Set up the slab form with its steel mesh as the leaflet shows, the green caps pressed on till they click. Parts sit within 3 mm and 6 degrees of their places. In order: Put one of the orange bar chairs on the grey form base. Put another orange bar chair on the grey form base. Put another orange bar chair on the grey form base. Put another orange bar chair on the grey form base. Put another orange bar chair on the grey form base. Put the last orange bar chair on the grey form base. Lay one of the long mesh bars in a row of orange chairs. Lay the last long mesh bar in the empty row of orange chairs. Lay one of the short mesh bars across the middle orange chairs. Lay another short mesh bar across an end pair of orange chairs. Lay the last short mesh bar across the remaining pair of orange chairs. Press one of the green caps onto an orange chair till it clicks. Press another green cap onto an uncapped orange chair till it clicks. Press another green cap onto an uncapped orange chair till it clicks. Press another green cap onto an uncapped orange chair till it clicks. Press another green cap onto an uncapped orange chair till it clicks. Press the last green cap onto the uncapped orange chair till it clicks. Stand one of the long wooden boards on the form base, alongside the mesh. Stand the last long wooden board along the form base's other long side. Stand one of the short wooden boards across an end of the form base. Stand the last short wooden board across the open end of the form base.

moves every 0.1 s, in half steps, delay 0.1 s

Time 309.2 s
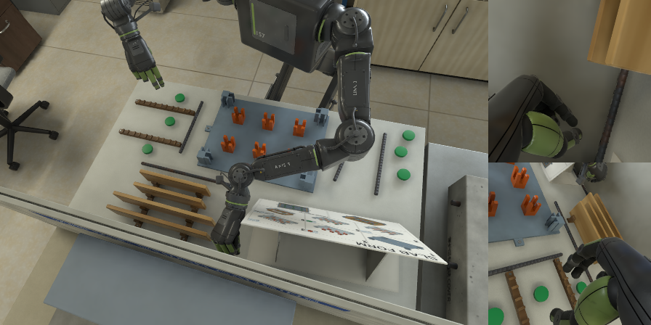C563 R409681417500600500541500409049t515515624i523579625m507578625r490540566l479539559e393655509 L474712284527576441570526566000t515462624i516444625m506456574r490460566l478461559e553668345

L501520496
L498540489
L498546486e484516505
L499540487
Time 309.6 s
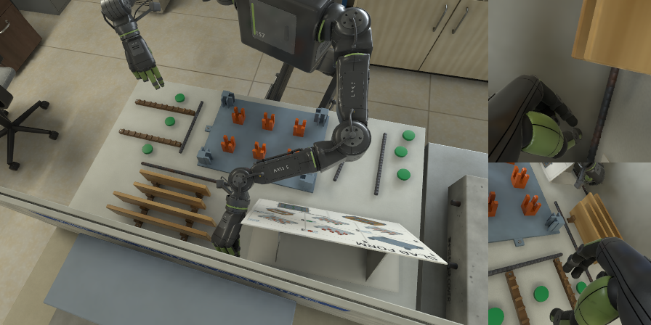C563 R409681417500600500541500409049t515515624i523579625m507578625r490540566l479539559e393655509 L474718282527576441570526566000t515462624i516444625m506456574r490460566l478461559e552670346

L500530490
L499522494
L500512497
L502508501
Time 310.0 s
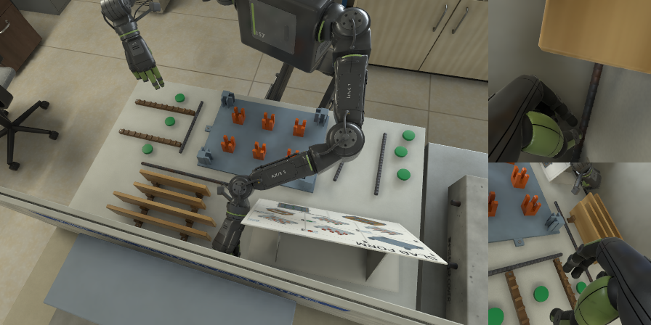C563 R409681417500600500541500409049t515515624i523579625m507578625r490540566l479539559e393655509 L473724280527576441571526566000t515462624i516444625m506456574r490460566l478461559e549673347

L505504506502498501500
L505502514502496501500
L505500516500494500500i500501500
L505500514i500502500
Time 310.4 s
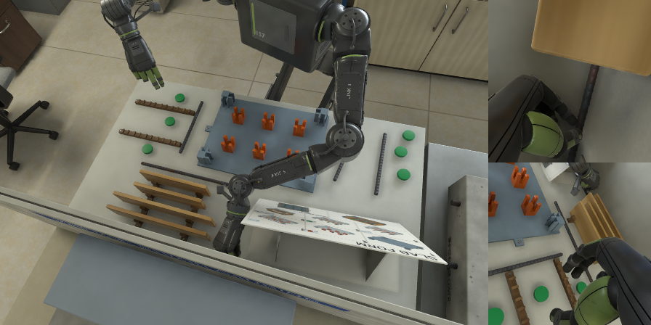C563 R409681417500600500541500409049t515515624i523579625m507578625r490540566l479539559e393655509 L474725282527577442569527567000t515462624i516443626m506456574r490460566l478461559e549674347

L503502510500498500500i500502500
L503502507
L504500505i501505499
L502498504
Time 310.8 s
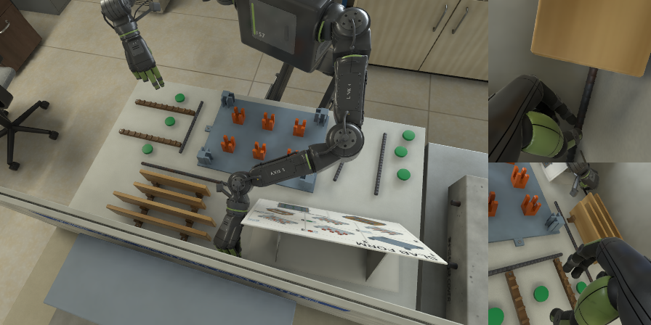C563 R409681417500600500541500409049t515515624i523579625m507578625r490540566l479539559e393655509 L474725283528576442568527568000t515462624i515441627m506456574r490460566l478461559e549674347

L502496501i501506498
L502496501i501506498
L503494500
L504492501
